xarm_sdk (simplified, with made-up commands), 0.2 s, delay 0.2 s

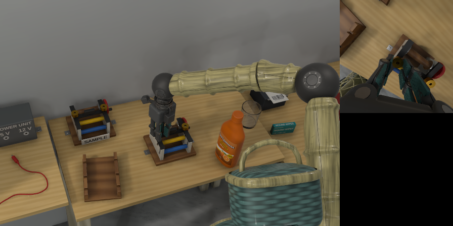R 673 219 119, 0 1 -100, 67 -74 0, 26. Camera -385 256 1356, 68 -4 -73, 3 -100 8
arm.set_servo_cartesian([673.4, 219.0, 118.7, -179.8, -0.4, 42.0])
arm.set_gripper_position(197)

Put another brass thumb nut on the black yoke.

arm.set_servo_cartesian([671.8, 221.9, 117.5, -179.7, -0.4, 25.2])
arm.set_gripper_position(156)
